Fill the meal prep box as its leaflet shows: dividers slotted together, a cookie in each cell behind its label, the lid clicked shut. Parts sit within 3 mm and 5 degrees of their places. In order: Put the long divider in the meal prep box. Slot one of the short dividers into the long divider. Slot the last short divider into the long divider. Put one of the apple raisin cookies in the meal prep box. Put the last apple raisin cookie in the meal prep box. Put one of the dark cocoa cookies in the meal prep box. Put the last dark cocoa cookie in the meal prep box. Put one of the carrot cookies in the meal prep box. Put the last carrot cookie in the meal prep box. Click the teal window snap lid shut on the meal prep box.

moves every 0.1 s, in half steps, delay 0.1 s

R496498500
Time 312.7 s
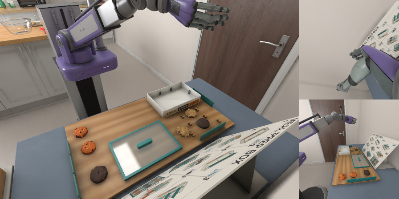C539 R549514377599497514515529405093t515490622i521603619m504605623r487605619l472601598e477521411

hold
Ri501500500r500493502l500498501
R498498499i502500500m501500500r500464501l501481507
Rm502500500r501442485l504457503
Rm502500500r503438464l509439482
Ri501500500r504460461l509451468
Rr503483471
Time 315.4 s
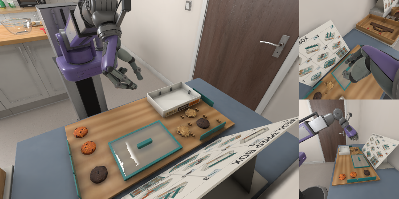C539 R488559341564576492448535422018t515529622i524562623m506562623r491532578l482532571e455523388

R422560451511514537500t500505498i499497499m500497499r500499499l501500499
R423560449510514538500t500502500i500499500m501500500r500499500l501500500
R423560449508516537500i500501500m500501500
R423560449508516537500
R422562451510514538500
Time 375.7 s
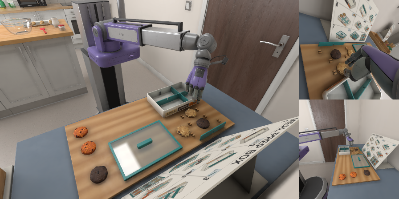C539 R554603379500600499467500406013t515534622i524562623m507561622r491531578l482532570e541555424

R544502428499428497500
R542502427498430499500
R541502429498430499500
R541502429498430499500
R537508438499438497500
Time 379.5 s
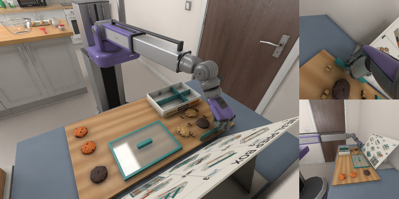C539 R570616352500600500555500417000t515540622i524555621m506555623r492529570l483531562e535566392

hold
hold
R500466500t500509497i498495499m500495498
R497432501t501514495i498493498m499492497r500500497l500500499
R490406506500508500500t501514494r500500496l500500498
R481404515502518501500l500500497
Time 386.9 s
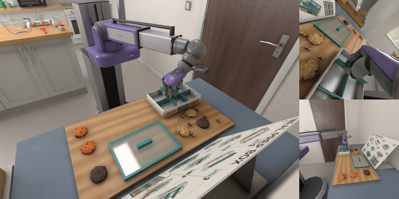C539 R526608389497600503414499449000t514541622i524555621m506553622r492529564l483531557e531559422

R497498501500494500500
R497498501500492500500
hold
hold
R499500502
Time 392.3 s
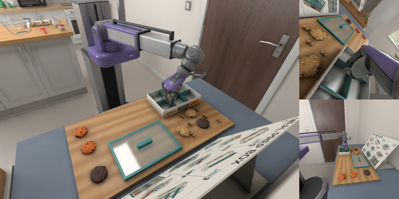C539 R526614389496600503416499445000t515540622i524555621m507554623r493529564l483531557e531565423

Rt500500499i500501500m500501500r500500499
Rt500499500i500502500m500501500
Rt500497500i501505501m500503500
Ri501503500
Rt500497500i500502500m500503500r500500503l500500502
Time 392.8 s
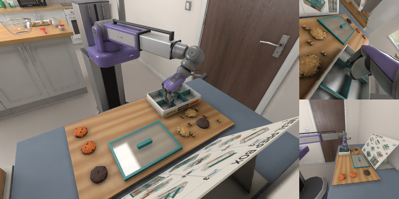C539 R526615389496600503416499445004t514538622i524558622m507556623r493528565l483531557e531565423

Rt500497500i500503500m500504500r499500503l500500506
Ri499504501r499502509l500500505
Rt501498500l500501509
Rr500501505l500501505
Ri500499500r500501503l499501507
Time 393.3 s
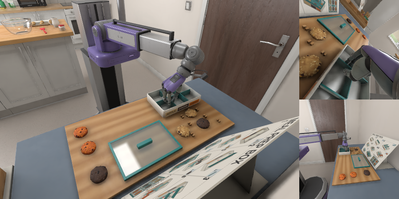C539 R526615389496600503416499445013t514534622i524563623m507561623r492530572l483531563e531565423

Rr500501503
R498494499i500498500r499501503
R498476499l500501502
R497454501
R497446501
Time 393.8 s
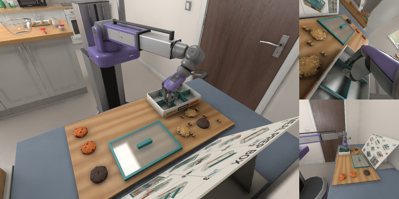C539 R526613389496600503416499445013t515534622i524562623m507561623r491531578l481532570e531564423

R497450501
R497470501
R497486501
hold
hold
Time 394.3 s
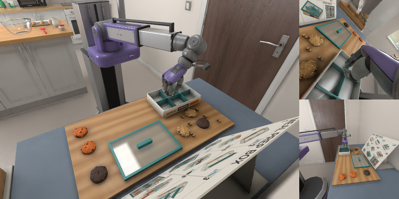C539 R526604389496600503416499445013t515534622i523561623m507561623r491531578l481532570e531556423

hold
Rt500499501i500502501
Rt500490502i500513501m499494496
Rt499475503i497527500m498484486
Rt500464501i494535497m499479473
Rt501469499i495530495m501483471
Rt501478497i495517495m501490480
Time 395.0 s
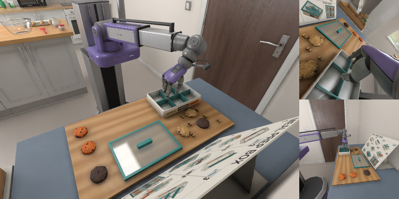C539 R526604389496600503416499445039t514512625i521586623m505546610r491531578l481532570e531556423

hold
Ri498502499m500498495
hold
R502498487501490498500t499503500i499497501
R508500466501474498500t499507500i499494502
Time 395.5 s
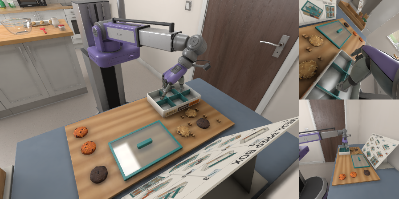C539 R526604389496600503416499445065t515490622i516603618m506536588r491531578l481532570e531556423

R514500444502458496500t500510500i500491503
R518500426500444496500t500511500i500492502
R521498417498436495500t500511500i500492502
R522500415498434495500t500510500i500492502
R520500414498434495500t500503500i500493501
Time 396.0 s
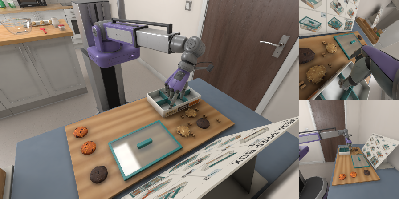C539 R530604374497600504443501418047t515503622i515593621m506536587r491531578l481532570e527555416

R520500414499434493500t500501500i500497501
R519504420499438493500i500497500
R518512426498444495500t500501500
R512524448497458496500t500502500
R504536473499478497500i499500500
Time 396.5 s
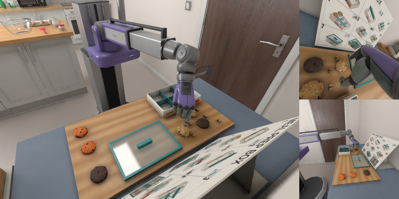C539 R536606354499600503494503400039t515507622i516585623m506536587r491531578l481532570e519556400

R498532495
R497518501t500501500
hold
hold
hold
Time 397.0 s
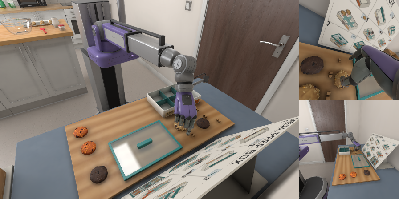C539 R537612350499600503504503400036t515510622i515586623m506536587r491531578l481532570e518562397

R496466503
R496442509498498499500
R485460531498490499500
R477502551500482500500
R482532542501486498500
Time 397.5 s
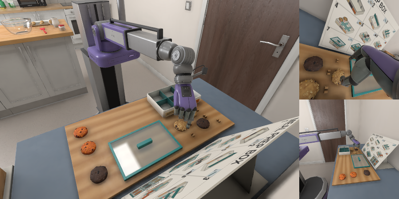C539 R535605354500600502508502400036t515510622i515586623m506536587r491531578l481532570e516556399

R490540520
R496528503
hold
hold
hold
R496512498
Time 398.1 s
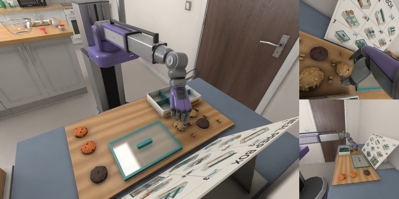C539 R534612358500600503513502401036t515510622i515586623m506536587r491531578l481532570e512562404

R494526499
R494532499
R496530500
R498522499
R497516501
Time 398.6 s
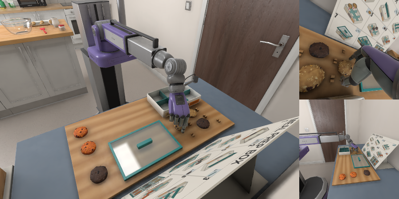C539 R533619357500600503513503401036t515510622i515586623m506536587r491531578l481532570e511567404

hold
hold
Rt500502500i500492501
Rt500505500i500491501
Rt500509500i500493500
Rt500509500i500498500
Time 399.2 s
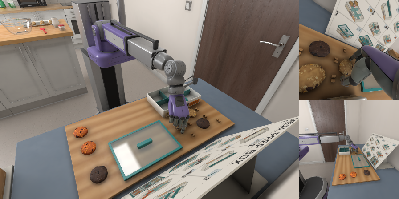C539 R533620357500600503513503401033t515511622i515582623m506536587r491531578l481532570e511569404

hold
Rt500500499i500501500m500500499r500500499l501500500
Rt500501499i501497500m501498496r500499496l502499497
Rl502499496
Rt500503500i500496500m501498496r500499496
R499502502t500505500i500495500m500498496r500499496l502499496
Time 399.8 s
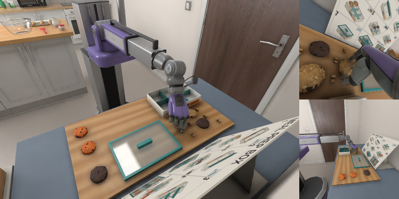C539 R533620357500600502512502401028t515514622i515580623m507535584r491531576l482531568e511569404

R499494502m500498496r500499496
R499482502m500499496r500499496l501500497
R498478499i501494500r500499496
R497486501m500500497r500499496l500501498
Rr500500497
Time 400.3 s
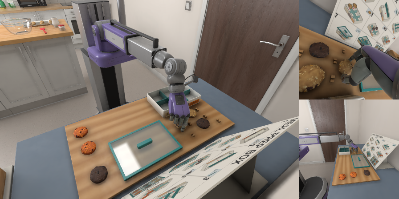C539 R533617358500600503513502401026t515515622i515579623m507533579r491529571l483531562e511567404

R499496502
Rt501506499i500495500m500500498r500501498
hold
hold
R497468501
R496440503500496500500
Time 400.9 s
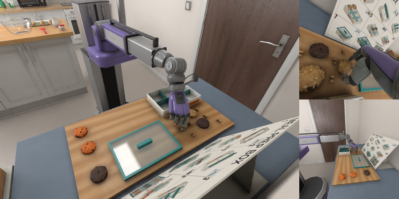C539 R533617358500600503513503401026t515515622i515579623m507533575r492530568l483531561e511566404

R492424512502484501500
R486430524504468502500
R478454536504452500500
R474480543505440498500
R473496547507436499500
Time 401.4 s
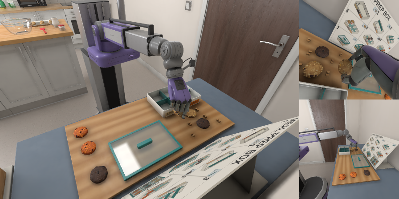C539 R531602362499600504532504405026t516515622i515579623m507533575r492530568l483531561e505553406

R473498547507436499500
R474500548507434499500
R475500546507434499500
R475502546509434500500
R475504546509438500500
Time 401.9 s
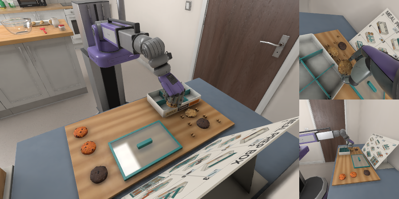C539 R525602374495600507578508438026t516515622i515579623m507533575r492530568l483531561e491552406

R480512537507450499500
R483520525504464500500
R491516513504480500500
hold
R497500501
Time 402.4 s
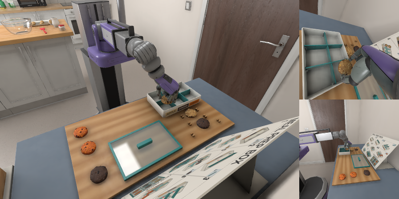C539 R521605382492599509596510473026t516515622i515579623m507533575r492530568l483531561e486555404

R497500501
hold
hold
R496510500489500504500
R493522501479500506500
R495532502482500505500
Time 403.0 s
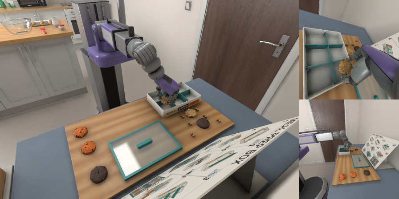C539 R520606382491599508596511473026t516515622i515579623m507533575r492530568l483531561e486556404

R497536501t501503500i500495500
R498538499t500501500i500498500
R497536501t500499500i500501500r499500500
R499522502r499500500
Rr501500500
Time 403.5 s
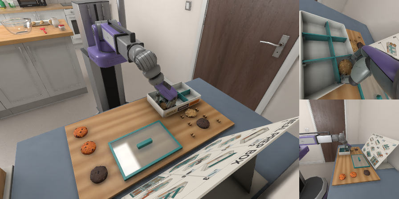C539 R520615382489599500596511472027t516515622i515580623m507533575r492530569l483531561e486563408

R496502498498500499500r501500500
hold
R496500500
Rt497499500i500499500
hold
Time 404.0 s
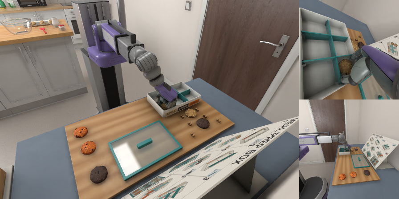C539 R520616382488599499595511472027t518515622i515581623m507533575r492530569l483531561e487564409

R496482500t496496500i500501500
R496450500t496495500
R515430496501494498500t496495499i500502500
R546432492503486495500t500496500m500501503r499500501l500500502
R580456486504476493500t501498500
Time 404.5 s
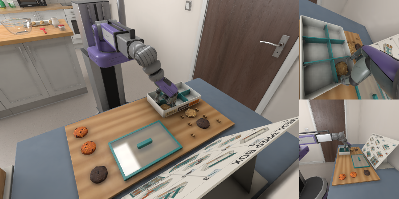C539 R521609381489599499596511473031t514511622i516581623m507533575r492530569l483531561e487558408

R602484483503468490500i500502500m500502506r499501503l500500502
R607504481503466490500m499502507r500500505l500500502
R600518482503468490500i500502500m499502507r500500505l500500502
R572530489502476492500m500501503r500501504l500500502
R536542495m500501503r500501503l500501506
